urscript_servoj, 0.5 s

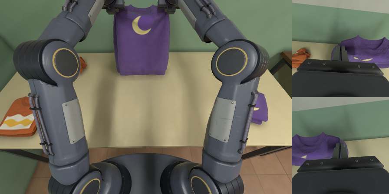R joints -18 44 10 40 -46 55 25, 745 -104 424, 80 1 -60, 0 -100 -1, 3. L joints -23 42 -12 42 -24 50 15, 746 143 422, 79 0 -61, 0 -100 1, 4. Torso joints 476. Base. Head 0 54. Camera 47 0 680, 58 0 -81, 0 -100 0
servoj([-0.3209, 0.7638, 0.1746, 0.6992, -0.8043, 0.9605, 0.4432]) # right
rq_move(248) # right
servoj([-0.4020, 0.7248, -0.2076, 0.7288, -0.4129, 0.8800, 0.2618]) # left
rq_move(247) # left
set_torso([0.476])
set_base([0.000, 0.000, 0.0000])
set_head([-0.0016, 0.9484])

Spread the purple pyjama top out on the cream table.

servoj([-0.3396, 0.7522, 0.1722, 0.6642, -0.8079, 0.9739, 0.4294]) # right
rq_move(253) # right
servoj([-0.4140, 0.7170, -0.2079, 0.6859, -0.4169, 0.8994, 0.2537]) # left
rq_move(253) # left
set_base([0.000, 0.000, -0.0002])
